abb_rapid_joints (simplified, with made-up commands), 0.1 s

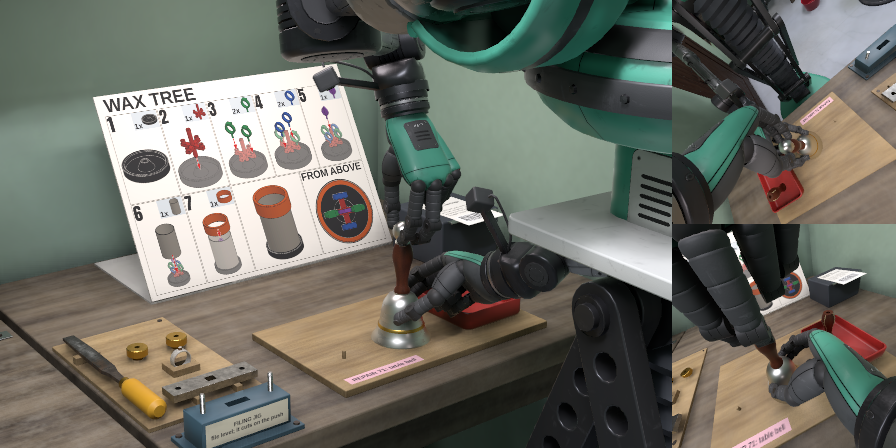R joints -13 -2 -15 90 -19 -17 80, 451 -43 50, 46 65 -61, 82 -57 1, 42, tips 16 18 124, 24 73 125, 7 76 125, -10 43 56, -22 42 51. L joints 73 -4 -95 46 96 -91 -132, 453 -40 156, 26 0 -97, 97 -4 26, 21, tips 15 -29 124, 23 -64 125, 5 -65 126, -10 -43 56, -22 -42 51. Torso joints 461. Base. Camera -596 724 602, 80 -51 -32, -54 -84 0
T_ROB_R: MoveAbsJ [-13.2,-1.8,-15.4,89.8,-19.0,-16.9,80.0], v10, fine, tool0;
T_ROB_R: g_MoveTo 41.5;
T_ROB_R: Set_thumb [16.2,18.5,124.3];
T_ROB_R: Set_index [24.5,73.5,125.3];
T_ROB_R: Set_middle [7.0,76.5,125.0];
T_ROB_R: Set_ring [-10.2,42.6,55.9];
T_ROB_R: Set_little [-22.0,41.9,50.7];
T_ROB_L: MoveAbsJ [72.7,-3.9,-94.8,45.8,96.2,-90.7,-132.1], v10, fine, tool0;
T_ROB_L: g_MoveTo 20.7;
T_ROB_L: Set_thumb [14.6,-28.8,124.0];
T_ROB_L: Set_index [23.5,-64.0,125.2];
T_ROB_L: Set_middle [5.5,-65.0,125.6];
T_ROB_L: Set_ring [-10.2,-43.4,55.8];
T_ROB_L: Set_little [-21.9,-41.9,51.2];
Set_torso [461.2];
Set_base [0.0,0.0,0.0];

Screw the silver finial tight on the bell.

T_ROB_R: MoveAbsJ [-12.9,-1.8,-15.3,88.9,-19.0,-16.8,80.0], v60, fine, tool0;
T_ROB_R: g_MoveTo 26.2;
T_ROB_R: Set_thumb [14.4,49.4,115.4];
T_ROB_R: Set_index [22.4,59.6,122.2];
T_ROB_R: Set_middle [6.0,60.5,121.0];
T_ROB_R: Set_ring [-10.4,42.8,55.7];
T_ROB_R: Set_little [-21.5,41.1,51.2];
T_ROB_L: MoveAbsJ [70.2,2.5,-89.6,52.4,96.7,-81.9,-101.5], v300, fine, tool0;
T_ROB_L: g_MoveTo 24.7;
T_ROB_L: Set_thumb [14.6,-26.2,124.0];
T_ROB_L: Set_index [23.4,-67.0,125.1];
T_ROB_L: Set_middle [5.5,-66.7,125.6];
T_ROB_L: Set_ring [-10.2,-43.1,55.6];
T_ROB_L: Set_little [-21.3,-41.2,51.2];
Set_base [0.1,0.0,0.0];
